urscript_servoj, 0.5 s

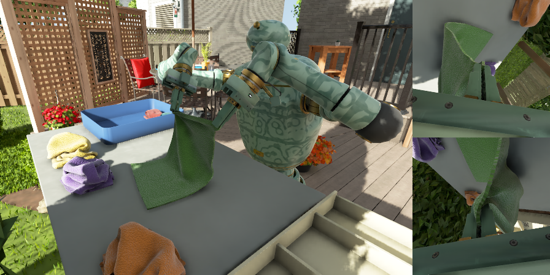R joints 113 34 -69 113 -132 92 152, 579 -39 1014, 52 44 -73, -85 27 -45, 3. L joints 112 50 -63 119 113 -105 17, 572 170 1018, 56 -26 -78, 83 19 53, 3. Torso joints 152. Base. Camera 975 620 1232, -58 -72 -39, -78 62 1
servoj([1.9779, 0.5876, -1.2048, 1.9679, -2.3016, 1.6047, 2.6514]) # right
rq_move(247) # right
servoj([1.9563, 0.8729, -1.1040, 2.0711, 1.9722, -1.8342, 0.3011]) # left
rq_move(248) # left
set_torso([0.152])
set_base([0.000, 0.000, 0.0000])

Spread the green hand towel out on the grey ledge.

servoj([1.9351, 0.6356, -1.2543, 2.1325, -2.2631, 1.6430, 2.7075]) # right
rq_move(255) # right
servoj([1.9243, 0.9593, -1.1623, 2.2532, 2.0449, -1.8509, 0.3929]) # left
rq_move(247) # left
set_base([0.000, 0.000, -0.0001])
